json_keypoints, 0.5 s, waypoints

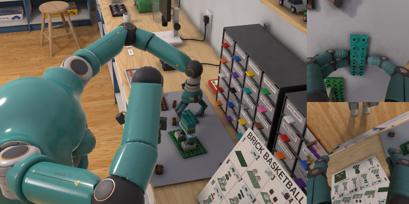R 366 -102 277, 0 1 -100, 9 100 1, 126, tips 0 -75 146, 12 74 147, -12 74 147. L 488 440 9, 1 0 -100, 91 42 1, 38, tips 0 28 129, 12 -27 130, -12 -27 130. Base. Camera 446 -827 955, -8 82 -57, 100 9 -1
{"right": {"points": [366.1, -103.0, 397.5, 359.5, -174.8, 276.9, 373.0, -29.3, 278.1], "thumb": [0.0, -74.9, 145.6], "index": [11.5, 73.6, 146.7], "middle": [-11.5, 73.6, 146.7]}, "left": {"points": [487.0, 440.2, 128.7, 514.1, 452.4, 8.9, 461.2, 428.1, 8.6], "thumb": [0.0, 28.1, 129.2], "index": [11.5, -27.3, 130.5], "middle": [-11.5, -27.1, 130.5]}, "base": [0.0, 0.0, 0.000]}

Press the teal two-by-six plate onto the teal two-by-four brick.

{"right": {"points": [366.3, -102.9, 397.4, 359.6, -174.7, 276.8, 373.1, -29.2, 278.0]}, "left": {"points": [487.0, 440.3, 128.5, 507.8, 449.7, 8.6, 467.5, 431.2, 8.4], "thumb": [0.0, 20.6, 127.1], "index": [11.5, -19.8, 128.8], "middle": [-11.5, -19.7, 128.8]}, "base": [0.1, 0.0, 0.000]}
